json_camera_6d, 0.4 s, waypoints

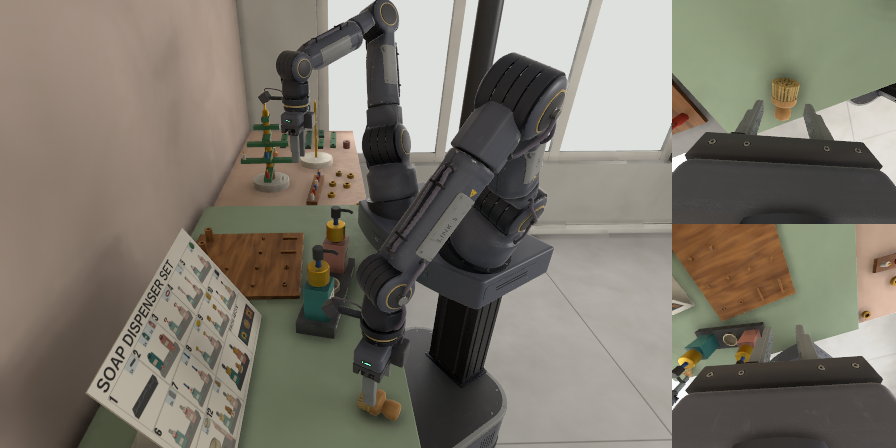R -101 -186 1096, 0 87 50, 23 -49 84, 33. L 72 277 713, 0 86 50, 47 -45 76, 58. Base. Camera 672, 0 -86 -50
{"right": {"position": [-0.101, -0.186, 1.096], "rotation": [-0.972, -0.118, 0.202, 0.234, -0.486, 0.842], "gripper": 0.033}, "left": {"position": [0.072, 0.277, 0.713], "rotation": [-0.883, -0.235, 0.407, 0.470, -0.446, 0.762], "gripper": 0.058}, "base": [0.000, 0.000, 0.000]}

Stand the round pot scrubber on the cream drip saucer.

{"right": {"position": [-0.101, -0.186, 1.096], "rotation": [-0.972, -0.118, 0.202, 0.234, -0.486, 0.842], "gripper": 0.033}, "left": {"position": [0.072, 0.320, 0.740], "rotation": [-0.877, -0.240, 0.417, 0.481, -0.444, 0.756], "gripper": 0.058}, "base": [0.000, 0.000, 0.000]}
